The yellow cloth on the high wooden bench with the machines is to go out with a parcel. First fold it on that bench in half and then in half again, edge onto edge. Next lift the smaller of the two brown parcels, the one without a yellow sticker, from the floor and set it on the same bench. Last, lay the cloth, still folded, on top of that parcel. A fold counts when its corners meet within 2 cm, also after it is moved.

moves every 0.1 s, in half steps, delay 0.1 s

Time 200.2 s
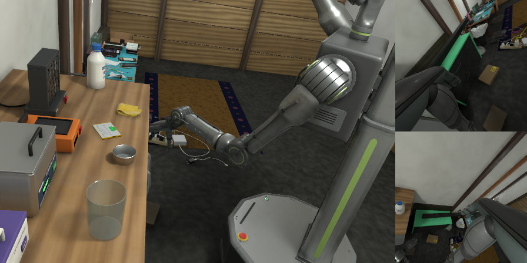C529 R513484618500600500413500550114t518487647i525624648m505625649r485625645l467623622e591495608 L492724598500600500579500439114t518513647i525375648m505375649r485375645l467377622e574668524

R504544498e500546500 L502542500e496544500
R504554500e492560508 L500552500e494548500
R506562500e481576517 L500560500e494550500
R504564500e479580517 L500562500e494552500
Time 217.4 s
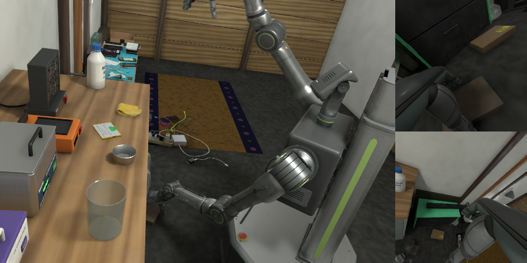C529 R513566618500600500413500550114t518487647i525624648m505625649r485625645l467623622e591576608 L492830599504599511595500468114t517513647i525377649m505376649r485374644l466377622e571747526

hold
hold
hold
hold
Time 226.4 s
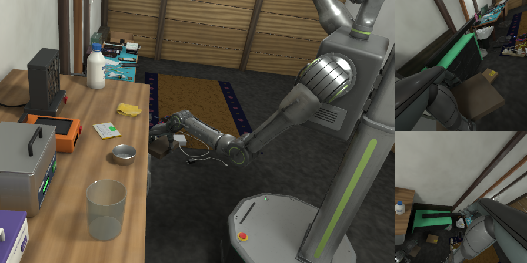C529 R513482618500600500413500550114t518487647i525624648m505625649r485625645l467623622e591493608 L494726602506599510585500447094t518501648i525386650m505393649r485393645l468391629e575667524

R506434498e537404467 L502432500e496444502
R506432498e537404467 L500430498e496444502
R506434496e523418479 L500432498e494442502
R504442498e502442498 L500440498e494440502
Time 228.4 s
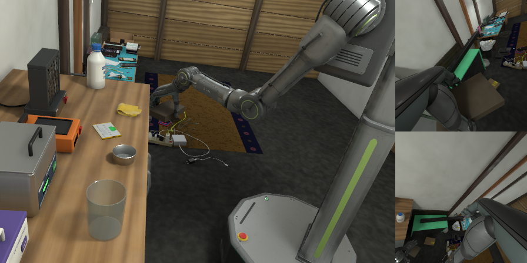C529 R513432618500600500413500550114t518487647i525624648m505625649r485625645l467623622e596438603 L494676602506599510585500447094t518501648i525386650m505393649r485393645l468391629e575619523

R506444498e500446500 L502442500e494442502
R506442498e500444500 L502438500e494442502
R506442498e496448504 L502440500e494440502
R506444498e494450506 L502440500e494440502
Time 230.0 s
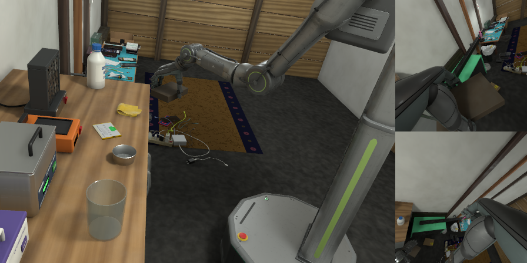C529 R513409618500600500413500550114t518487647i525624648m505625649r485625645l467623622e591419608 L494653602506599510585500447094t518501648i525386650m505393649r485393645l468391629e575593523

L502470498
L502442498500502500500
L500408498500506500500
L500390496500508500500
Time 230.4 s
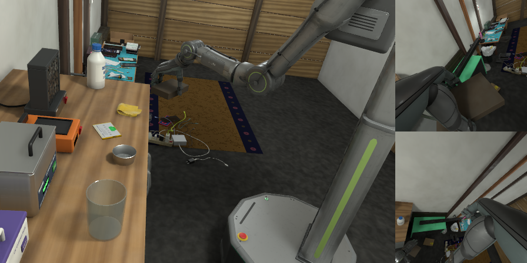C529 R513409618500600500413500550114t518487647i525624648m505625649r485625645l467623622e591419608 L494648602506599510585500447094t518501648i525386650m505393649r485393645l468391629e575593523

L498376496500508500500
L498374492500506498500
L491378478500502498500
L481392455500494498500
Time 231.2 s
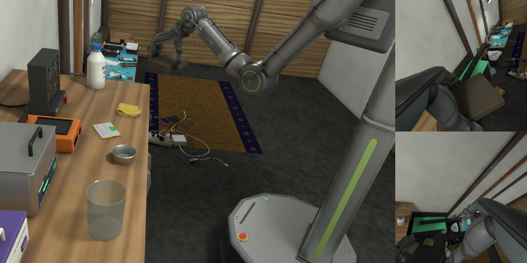C529 R513409618500600500413500550114t518487647i525624648m505625649r485625645l467623622e591419608 L487616588506599511588501453094t518501648i525386650m505393649r485393645l468391629e569592519

L441500392498460500500
L439504398498458500500
L439504406498458500500
L437506410498458500500
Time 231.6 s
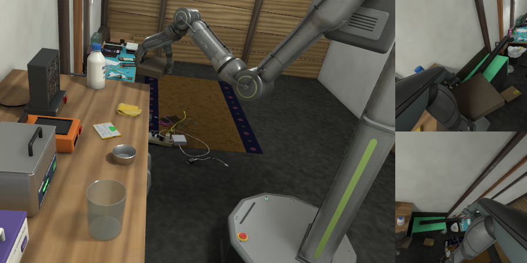C529 R513409618500600500413500550114t518487647i525624648m505625649r485625645l467623622e591419608 L477617570504599513597500475094t518501648i525386650m505393649r485393645l468391629e563594507

L436508412498458502500
L438514416500458502500
L446536428500464502500
L458560443500472500500
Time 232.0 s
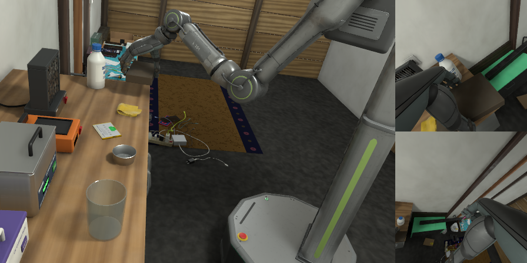C529 R513409618500600500413500550114t518487647i525624648m505625649r485625645l467623622e591419608 L465619555500599513600500500094t518501648i525386650m505393649r485393645l468391629e557593499

L475572465498482500500
L490566484
L500544496
hold
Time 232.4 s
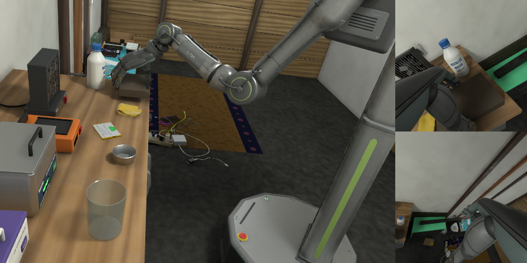C529 R513409618500600500413500550114t518487647i525624648m505625649r485625645l467623622e591419608 L461631549500599512599499510094t518501648i525386650m505393649r485393645l468391629e556593495

L504504500500500502500
hold
hold
hold
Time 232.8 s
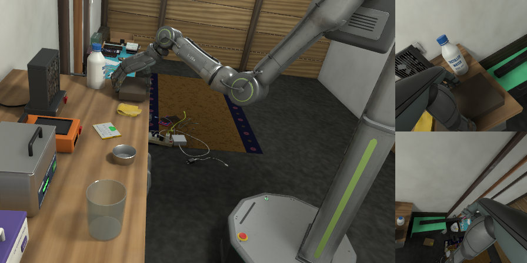C529 R513408618500600500413500550114t518487647i525624648m505625649r485625645l467623622e591419608 L461632549499599512599500510094t518501648i525386650m505393649r485393645l468391629e557593495

hold
hold
L504496502
hold
L504496502
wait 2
L502498500
L502502502
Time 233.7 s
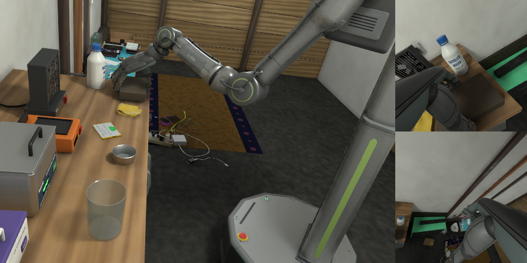C529 R513408618500600500413500550114t518487647i525624648m505625649r485625645l467623622e591419608 L461632550499599512599500510094t518501648i525386650m505393649r485393645l468391629e557594495

L502506502
L502508502
L502508500
L502508500
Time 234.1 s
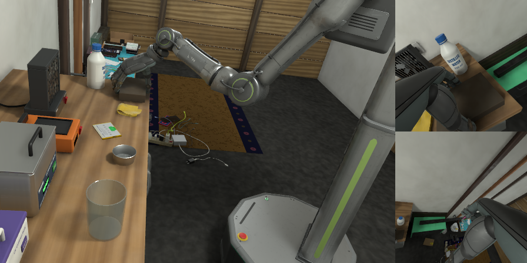C529 R513409618500600500413500550114t518487647i525624648m505625649r485625645l467623622e591419608 L461634550499599512599500510094t518501648i525386650m505393649r485393645l468391629e557594495

L502508500
L502510500
L502496500
hold
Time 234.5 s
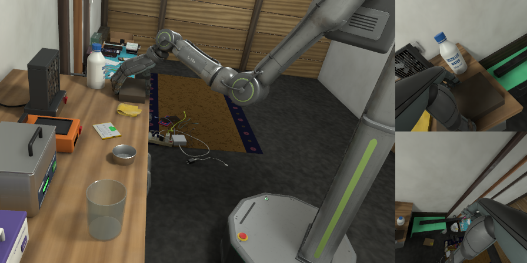C529 R513408618500600500413500550114t518487647i525624648m505625649r485625645l467623622e591419608 L461635550499599512599500510094t518501648i525386650m505393649r485393645l468391629e557594495

hold
hold
L504496500
hold
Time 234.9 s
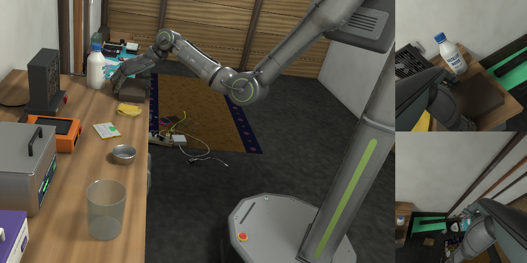C529 R513409618500600500413500550114t518487647i525624648m505625649r485625645l467623622e591419608 L460635550499599512599500510094t518501648i525386650m505393649r485393645l468391629e557594495

Lt500496500m501504500
Lt500499500m500501500
Lt500501500m500499500r500499500
Li500499500l500499500
Lt500501500i500498500m500499500r500498500l500498500
Li500498500m500499500r500498500
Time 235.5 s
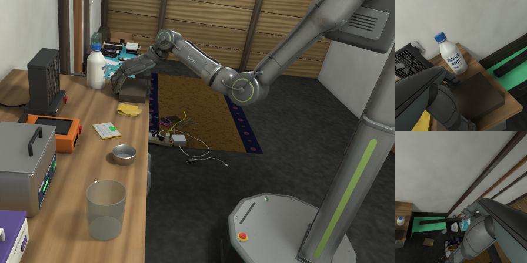C529 R513409618500600500413500550114t518487647i525624648m505625649r485625645l467623622e591419608 L461635550499599512599500510097t518503648i525385650m505392649r485392645l468390629e557594495

Lt500503501i500496500m500496500r500496500l500497499
Lt500508499i500495499m500490500r500490500l500492497
Lt500508499i500495499m500485500r500489500l499491496
Li500496499r500490500l499491495
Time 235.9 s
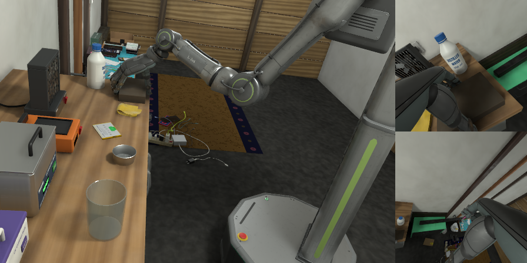C529 R513408618500600500413500550114t518487647i525624648m505625649r485625645l467623622e591419608 L461635550499599512599500510106t518508648i525380650m505387649r485387645l468387627e557594495

Lr500493500l499493496
hold
Ll500500501
hold
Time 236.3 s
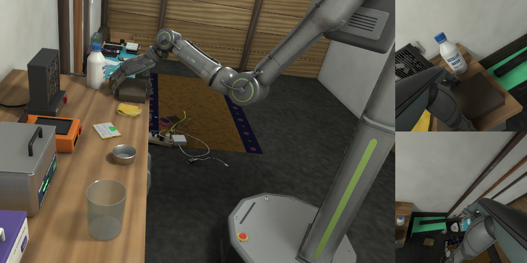C529 R513408618500600500413500550114t518487647i525624648m505625649r485625645l467623622e591419608 L461635550499599512599500510114t518512647i525376649m505375649r485375645l467377622e557594495

Li500499500l500500501
hold
hold
L502470500
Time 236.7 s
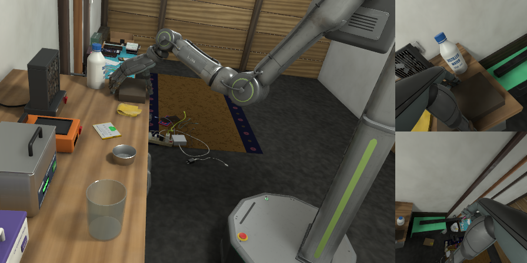C529 R513408618500600500413500550114t518487647i525624648m505625649r485625645l467623622e591419608 L461635550499599512599500510114t518513647i525377649m505375649r485375645l467378623e557594495

L502440498
L502408486498502502500
L503398474498504500500
L505422476498504500500
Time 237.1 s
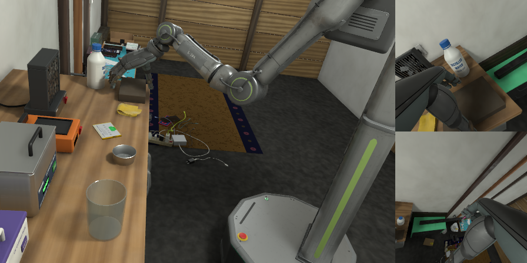C529 R513409618500600500413500550114t518487647i525624648m505625649r485625645l467623622e591419608 L461627549499599512599500510114t518513647i525377649m505375649r485375645l467377622e556593495

L502456486
hold
hold
hold
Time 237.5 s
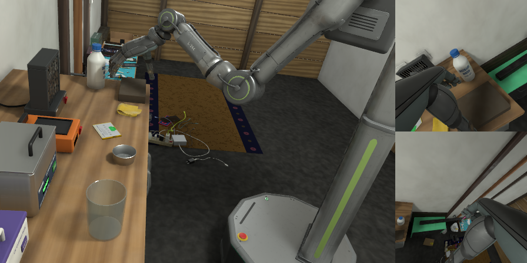C529 R513408618500600500413500550114t518487647i525624648m505625649r485625645l467623622e591419608 L461617546499599512600500508114t518513647i525377649m505375649r485375645l466377622e553592492

hold
L503494482498502500500t500493501i500504500m500503500r500503500l500502502
L503490462496504500500t500490501i500507500m500507500r500507500l500505503
L502490446494504500500t500488501i500509500m500510500r500510500l500507504
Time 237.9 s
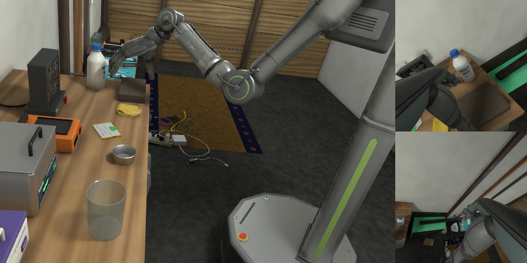C529 R513409618500600500413500550114t518487647i525624648m505625649r485625645l467623622e591419608 L461617546499599511600500508114t518511647i525379649m505376649r485376645l466378622e553592491

L502490442496506500500t500489500i500507499m500511500r500510500l501506503
L502490442496506500500t500489500i500507499m500511500r500510500l501506503
L502492442496506500500t500490500i500508500m500510500r500510500l500507503
L502494442494506500500t500490500i500510500m500510500r500511500l500508503
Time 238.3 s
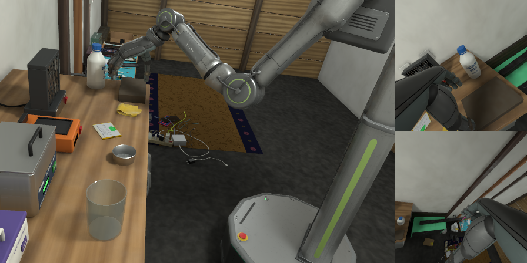C529 R513408618500600500413500550114t518487647i525624648m505625649r485625645l467623622e591419608 L461616536499600509600500505087t518495648i525390649m505389649r485388645l467385627e552591483

L502496442494506500500t500490500i500510500m500511500r500511500l500509502
L502494442494506500500t500491500i500511500m500511500r500511500l500510501
L502496442496506500500t500491500i500511500m500511500r500511500l500510500
L502496444496506500500t500492500i500511500m500511500r500511500l500510500
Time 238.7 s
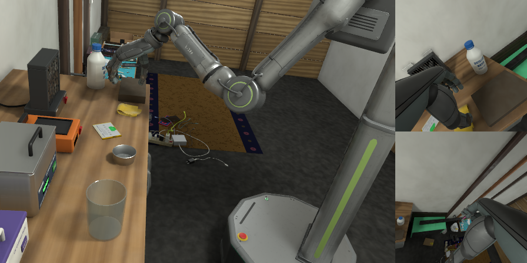C529 R513408618500600500413500550114t518487647i525624648m505625649r485625645l467623622e591419608 L460615526500600505600500501062t518483648i525403649m505403649r485403645l467398630e551591473

L502496444496506500500t500491500i500511500m500511500r500511500l500510500
L502496446494506500500t500491500i500511500m500511500r500511500l500510500
L501496450496506500500t500490500m500511500r500507500l500510500
L501496458496506500500t500491500i500506500m500506500r500506500l500511500
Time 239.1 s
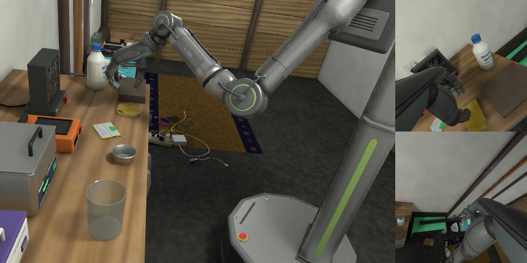C529 R513408618500600500413500550114t518487647i525624648m505625649r485625645l467623622e591419608 L460615516500600503600500498037t518473648i525418650m505417649r485417645l467411630e551589463

L503496464t500496500i500504500m500504500r500505500l500505500
L503498468496504500500t500498499i500503499m500502499l500504500
L503496470t501491498i500506499m500504499
L503496480t500499500i500501500m500501500
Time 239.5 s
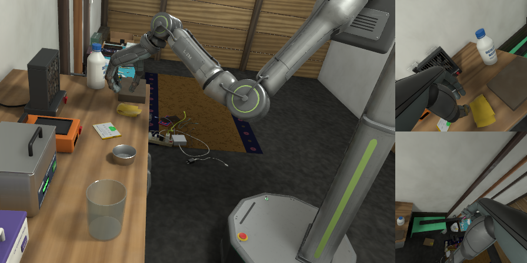C529 R513408618500600500413500550114t518487647i525624648m505625649r485625645l467623622e591419608 L460615509500600501600500495023t518465648i525424649m505424649r485424645l468420630e551587456

L502496490m500499500
hold
Lm500499500
hold
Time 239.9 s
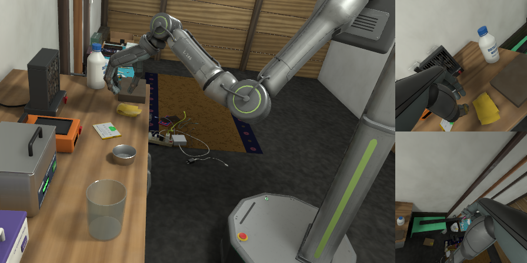C529 R513408618500600500413500550114t518487647i525624648m505625649r485625645l467623622e591419608 L460615506500600500600500494021t518464648i525425649m505425649r485424645l468421630e551586453

hold
L496512512500500498500t500499500i500501500m500501500r500501500l500501500
L489528526500498496500
L483548540500496494500m500501500l500501500
L481560543498494494500
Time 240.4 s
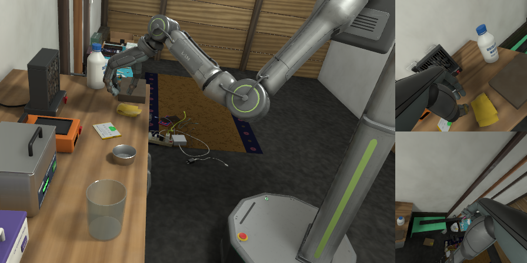C529 R513408618500600500413500550114t518487647i525624648m505625649r485625645l467623622e591419608 L459618509502600500600498495019t518463648i525426649m505425649r485425645l468422630e550587456

L485568538498494496500
L491568528500496498500
L496558516
L500544506500498500500
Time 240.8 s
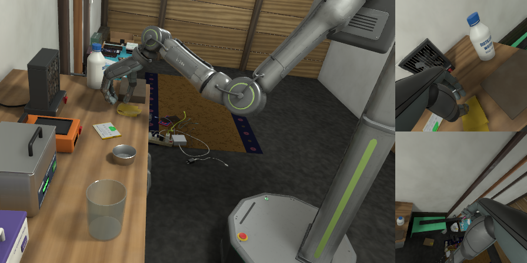C529 R513409618500600500413500550114t518487647i525624648m505625649r485625645l467623622e591419608 L456630515505600500600495498019t518463648i525426649m505426649r485425645l468423630e550589466

L502526504
hold
hold
hold
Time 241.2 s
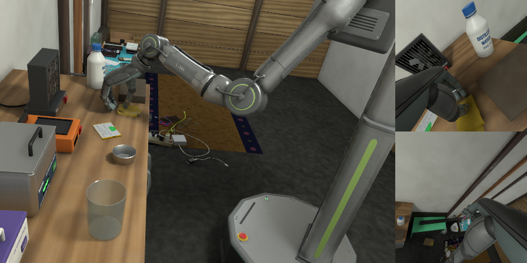C529 R513408618500600500413500550114t518487647i525624648m505625649r485625645l467623622e591419608 L456635515505600500600495498019t518463648i525426649m505426649r485425645l468423630e551590468

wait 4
L502496498
hold
hold
hold
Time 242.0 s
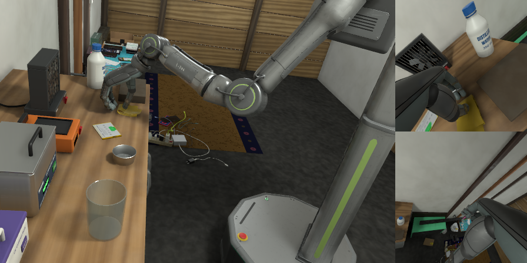C529 R513408618500600500413500550114t518487647i525624648m505625649r485625645l467623622e591419608 L456635515505600500600495498019t518463648i525426649m505426649r485425645l468423630e551590468

hold
L504500500
hold
L504502500
L502502500
hold
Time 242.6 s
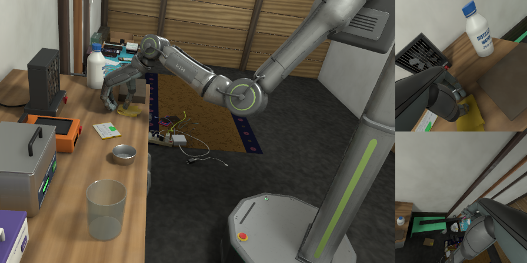C529 R513408618500600500413500550114t518487647i525624648m505625649r485625645l467623622e591419608 L456635515505600500600495498019t518463648i525426649m505426649r485425645l468423630e552590468

hold
Li500499500
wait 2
L504498500t500496500i500503500m500503500r500504500l500503500
L508498500t500494500i500504500m500505500r500506500l500505500
L512498500r500506500l500505500
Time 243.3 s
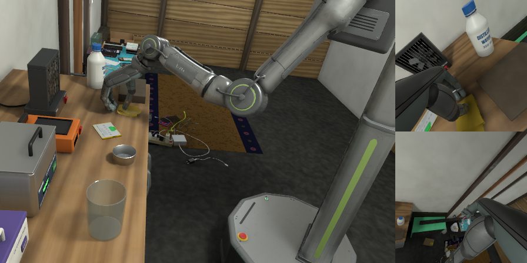C529 R513408618500600500413500550114t518487647i525624648m505625649r485625645l467623622e591419608 L456635515505600500600495498016t518461648i525428649m505427649r485427645l468424630e552590468

L514498500t500495500i500504500m500505500r500506499l500505500
L512498500t500495500i500504500m500505500r500506500l500505500
L510498500t500495500i500504500m500505500r500506500l500505500
L508498502t500495500i500505500m500505500r500505500l500505500
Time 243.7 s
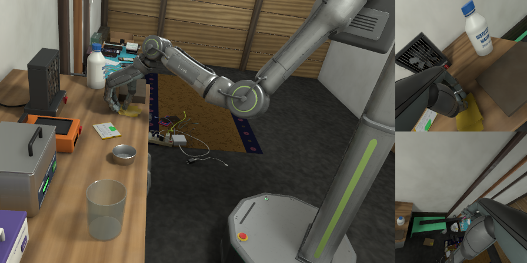C529 R513408618500600500413500550114t518487647i525624648m505625649r485625645l467623622e591419608 L458635515505600500600495498004t518455648i525433649m505434649r485435645l468431630e553591468

L506500502t500495500i500505500m500505500r500506500l500505500
Lt500494500i500506500m500506500r500505500l500505500
Lt499492499i500507499m500506499l500505500
L504502500t499495499i500508499m500506499l500504500
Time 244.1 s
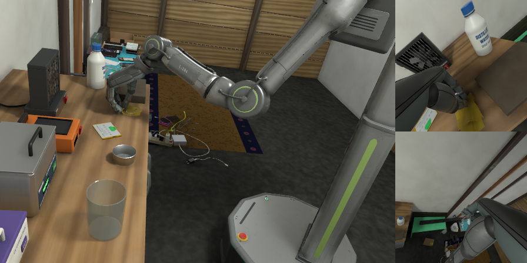C529 R513408618500600500413500550114t518487647i525624648m505625649r485625645l467623622e591419608 L458635515505600500600495498000t518452650i525436650m505438650r485442645l467437630e553591468

Lt500488496m500504498
Lt501479493i499511496m501506497
Lt503472490i498514495m501508496
hold
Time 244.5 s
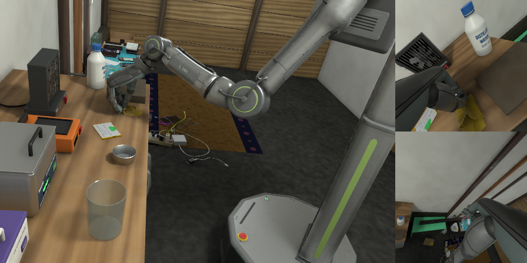C529 R513409618500600500413500550114t518487647i525624648m505625649r485625645l467623622e591419608 L458635515505600500600495498000t517450649i526440649m505440650r485443645l468440630e553591468

Lt503473490
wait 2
L502486498500500490500
L500472498499500482500
L496458500499500476500
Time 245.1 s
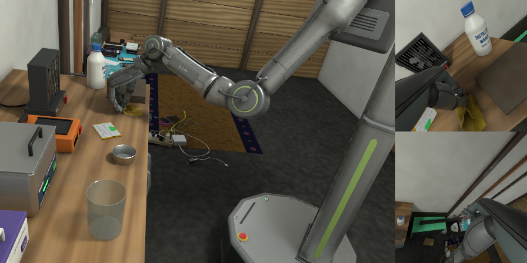C529 R513408618500600500413500550114t518487647i525624648m505625649r485625645l467623622e591419608 L458635515506600500600494498000t517449649i525440650m505439650r485443645l468440630e553591468

L496452502499500476500
L500462502501500482500
hold
hold
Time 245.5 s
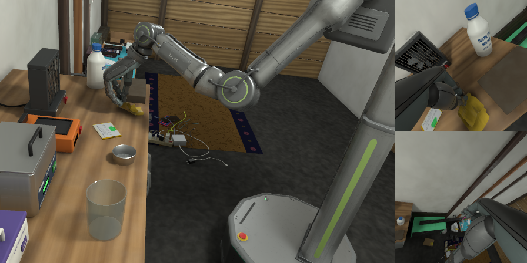C529 R513409618500600500413500550114t518487647i525624648m505625649r485625645l467623622e591419608 L458628515519598499598481499000t517447649i525439650m505439651r485443645l468440630e544586468

hold
hold
hold
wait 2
L502498502
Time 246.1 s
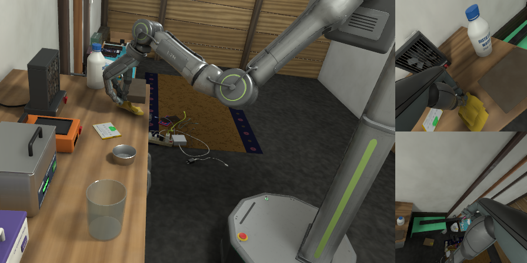C529 R513408618500600500413500550114t518487647i525624648m505625649r485625645l467623622e591419608 L458628515521598500598479499000t517447649i525439650m505439651r485443645l468440630e544585468

hold
L502498502
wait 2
L504484502498506490500
L506470504499514480500
L506458506499518474500
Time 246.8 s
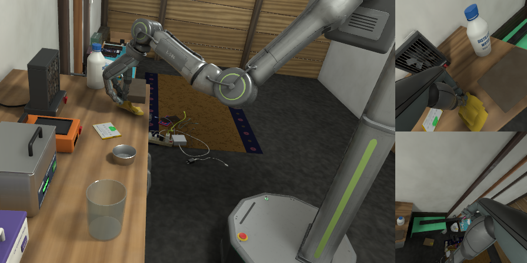C529 R513408618500600500413500550114t518487647i525624648m505625649r485625645l467623622e591419608 L458627515524597499597476497000t517447649i525439650m505439651r485443645l468440630e543585468

L508460506499520474500
L508470504499514480500
hold
hold
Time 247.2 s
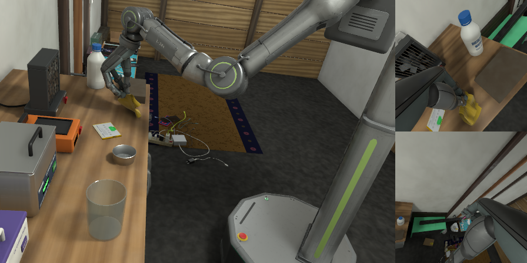C529 R513409618500600500413500550114t518487647i525624648m505625649r485625645l467623622e591419608 L460621516536593495592463488000t516447649i525439650m505439651r485443645l468440630e535579469

hold
hold
hold
L504472502500508500500
L508448504500518502500
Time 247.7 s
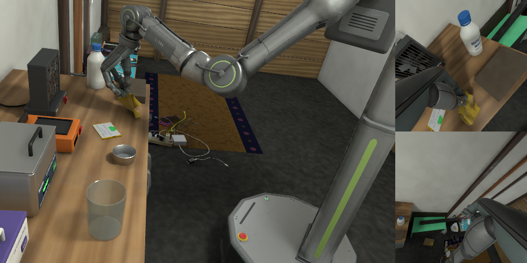C529 R513408618500600500413500550114t518487647i525624648m505625649r485625645l467623622e591419608 L460621516538593495592462487000t516447649i525439650m505439651r485443645l468440630e535578469

L510432508500530502500
L514438514500538500500
L511452520500542500500
L509470524500544500500
